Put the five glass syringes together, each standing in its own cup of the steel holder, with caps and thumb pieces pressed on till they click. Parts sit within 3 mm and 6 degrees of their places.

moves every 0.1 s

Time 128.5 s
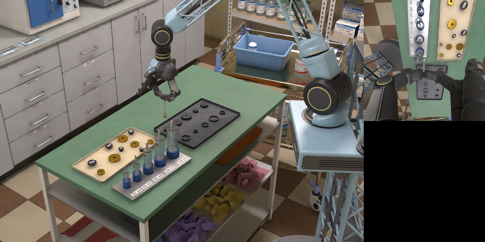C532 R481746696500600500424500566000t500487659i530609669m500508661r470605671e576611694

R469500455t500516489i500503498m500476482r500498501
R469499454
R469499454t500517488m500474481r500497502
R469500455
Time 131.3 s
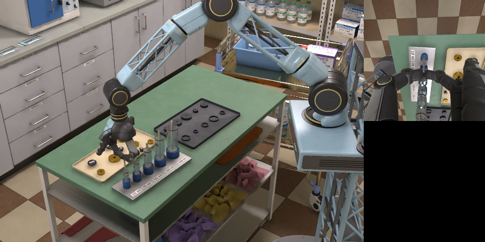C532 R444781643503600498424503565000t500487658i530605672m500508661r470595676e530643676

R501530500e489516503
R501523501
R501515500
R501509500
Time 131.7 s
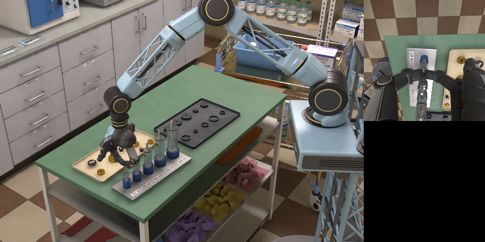C532 R444788643502600498424503565000t500487658i530605672m500509661r470595676e527647677

R501504501
R501502500
R501501500
hold
hold
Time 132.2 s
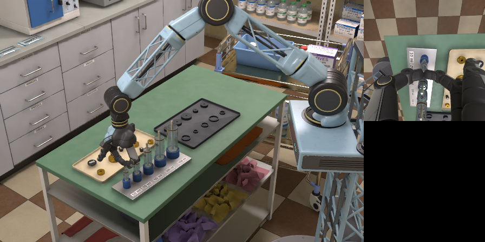C532 R444788643503600498424503565000t500487659i530605672m500508661r470595676e527647676

Rt500517488i500502499m500474481
R501501500t500506497i500501500m500490495
Rt500499500m500499500
Rm500501500
Rt500499500
Rt500498500m500502500
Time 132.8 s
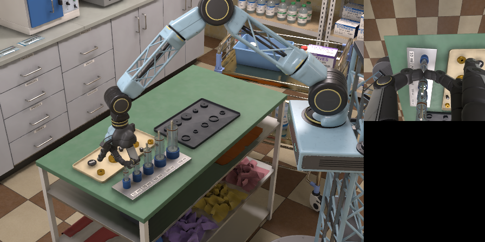C532 R444788643503600498424503565000t500486659i530605672m500509661r470595676e527647676

Rt500496500i500502499m500504500r500502499
R500497500t500492500i500508495m500509500r500511494
R500482501t500491499i500512491m500510499r500517491
R499469506500498500500t500490499i500509494m500511499r500517490
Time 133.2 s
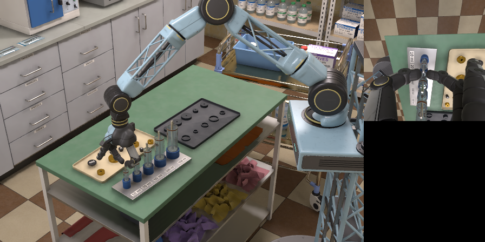C532 R444785643503600498424503565013t500480659i530610669m500516660r470604671e528645676

R492477523500496500500t500490501i500513490m500511500r500515490
R485494542500495500500t500489500m500511500r500513490
R480506552500495500500t500488501i500509492m500511500r500510492e496516528
R481509553500495501500t500488505m500511504e495519529
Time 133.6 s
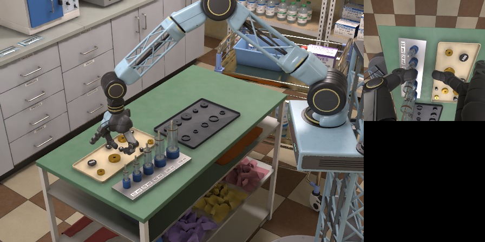C532 R439780659503600499420503560038t500468658i530622660m500529660r470621660e530646684

R482509551500495501500t500490508m500510507r500503497e495520527
R482512550501495501500t500495505e494521524
R482520548501494501500t500498502
R484528543501493501500
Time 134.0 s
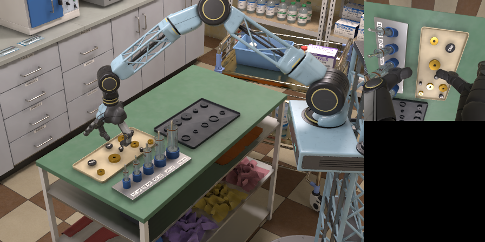C532 R432785678502600499416502554056t500459664i530624657m500539667r470624657e527656695

R487538535501494501500
R491544525501494502500
R495543514501495502500
R498535506500496501500
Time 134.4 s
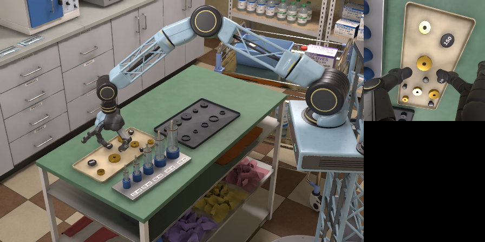C532 R427801691501600500411501546057t500459665i530624657m500539667r470624657e522670701

R500520500500498501500e496513504
hold
hold
hold
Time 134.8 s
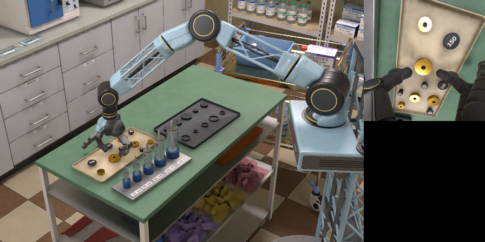C532 R427808692500600500410500544056t500459664i530624657m500539667r470624657e521673702

hold
R500507500
R501514500
R501517500
